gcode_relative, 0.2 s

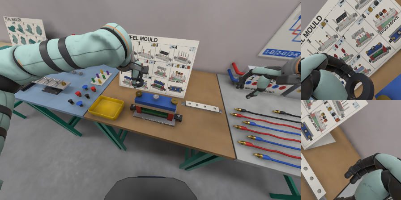R 436 -332 1052, 0 0 -100, 100 0 0, 35, tips 12 15 105, 20 63 106, 5 63 105. L 514 59 1030, 1 0 -100, -98 21 -1, 43, tips 13 -9 105, 20 -65 105, 5 -65 105. Base. Head 1 39. Camera 179 0 1303, 64 1 -77, 1 -100 0

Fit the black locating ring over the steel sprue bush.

T1 G91 G1 X0.0 Y-0.5 Z-0.2 A0.0 B0.0 C0.0 S35.2
T2 G91 G1 X-23.4 Y-37.5 Z3.8 A0.2 B-0.1 C-1.4 S28.5
